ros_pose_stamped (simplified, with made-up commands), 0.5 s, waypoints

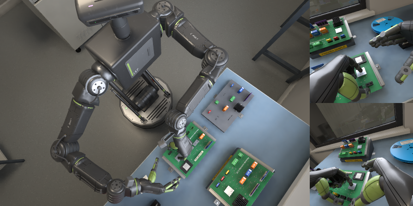R 498 -282 104, -2 85 -53, 100 3 1, 96, tips 15 -12 123, 21 106 124, 4 106 125, -13 107 122, -28 104 102. L 480 -209 58, -10 -40 -91, -99 0 11, 30, tips 15 -16 124, 15 -78 126, 7 -44 74, -10 -40 66, -21 -39 59. Base. Camera 433 -226 842, -23 17 -96, 74 67 -6
right_pose: {position: {x: 0.4978, y: -0.2821, z: 0.1038}, orientation: {x: -0.608, y: -0.626, z: -0.342, w: 0.347}}
right_gripper: {position: 0.0960}
right_thumb: {thumb_x: 0.0149, thumb_y: -0.0120, thumb_z: 0.1231}
right_index: {index_x: 0.0211, index_y: 0.1056, index_z: 0.1242}
right_middle: {middle_x: 0.0040, middle_y: 0.1063, middle_z: 0.1253}
right_ring: {ring_x: -0.0125, ring_y: 0.1067, ring_z: 0.1216}
right_little: {little_x: -0.0281, little_y: 0.1044, little_z: 0.1022}
left_pose: {position: {x: 0.4797, y: -0.2088, z: 0.0584}, orientation: {x: 0.697, y: -0.684, z: 0.109, w: 0.182}}
left_gripper: {position: 0.0299}
left_thumb: {thumb_x: 0.0150, thumb_y: -0.0157, thumb_z: 0.1245}
left_index: {index_x: 0.0152, index_y: -0.0777, index_z: 0.1256}
left_middle: {middle_x: 0.0066, middle_y: -0.0435, middle_z: 0.0738}
left_ring: {ring_x: -0.0104, ring_y: -0.0402, ring_z: 0.0659}
left_little: {little_x: -0.0215, little_y: -0.0393, little_z: 0.0593}
base: {forward: 0.0000, left: 0.0000, turn_left: 0.000}

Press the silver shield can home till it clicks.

right_pose: {position: {x: 0.4979, y: -0.2823, z: 0.1037}, orientation: {x: -0.609, y: -0.626, z: -0.342, w: 0.347}}
left_pose: {position: {x: 0.4793, y: -0.2087, z: 0.0450}, orientation: {x: 0.697, y: -0.684, z: 0.109, w: 0.182}}
left_gripper: {position: 0.0306}
left_thumb: {thumb_x: 0.0150, thumb_y: -0.0158, thumb_z: 0.1245}
left_index: {index_x: 0.0152, index_y: -0.0780, index_z: 0.1255}
left_middle: {middle_x: 0.0066, middle_y: -0.0436, middle_z: 0.0738}
left_ring: {ring_x: -0.0105, ring_y: -0.0403, ring_z: 0.0661}
left_little: {little_x: -0.0212, little_y: -0.0393, little_z: 0.0593}
base: {forward: -0.0002, left: 0.0000, turn_left: 0.000}
